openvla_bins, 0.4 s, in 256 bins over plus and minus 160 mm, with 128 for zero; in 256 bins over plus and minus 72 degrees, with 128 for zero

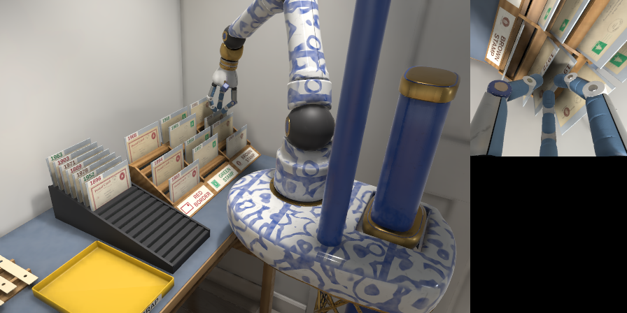R -54 -170 1367, -20 82 53, -85 -42 32, 18, tips 0 -17 147, 14 8 147, -15 8 147. Base. Camera 704, 3 -88 -47

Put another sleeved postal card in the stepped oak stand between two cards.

89 137 61 127 130 126 32 128 128 128 128 128 128 128 128 128 128 128 128
